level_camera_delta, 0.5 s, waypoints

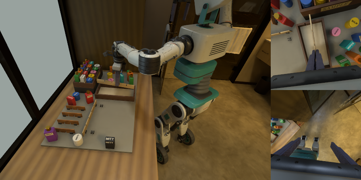R 351 222 1227, 0 100 0, 84 0 55, 128. L -85 562 791, -6 100 0, 11 1 99, 3. Base. Camera 664, 4 61 79, 100 -6 0

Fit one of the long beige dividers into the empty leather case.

R500500500 L503516507501494500497 B500500500
